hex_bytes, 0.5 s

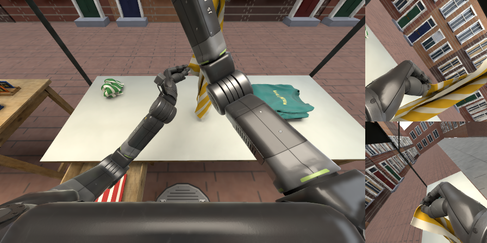R 124 37 520, 24 34 91, 97 0 -25, 0, tips 13 37 125, 23 49 125, 4 51 127, -13 46 121, -28 49 109. L 14 280 471, 76 -7 65, 65 0 -76, 0, tips 14 -41 124, 22 -49 125, 2 -47 126, -13 -47 122, -27 -49 109. Base. Head 0 54. Camera 1446, 0 81 58, 100 0 0

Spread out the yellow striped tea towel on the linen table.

77D8A281A8CE81D7DAFFF8008008008008008008008008008008008008008008008AF76D72A80A74391DFFF800800800800800800800800800800800800800800800800800800800800
